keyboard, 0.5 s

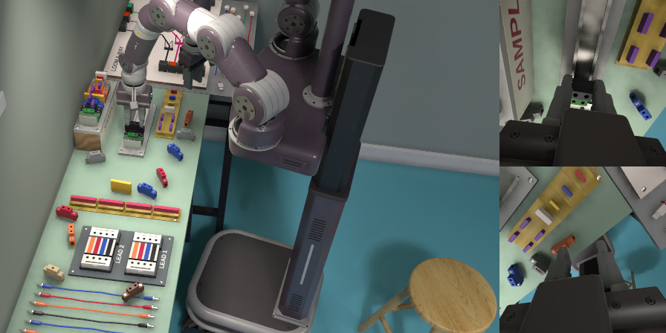R -40 1255 1554, 0 100 0, 59 0 81, 37. L -200 1302 1406, 0 100 0, 100 0 -7, 29. Base. Camera 1378, 8 72 69, 99 -11 0

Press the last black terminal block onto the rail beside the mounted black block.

L> f19 s2 x29
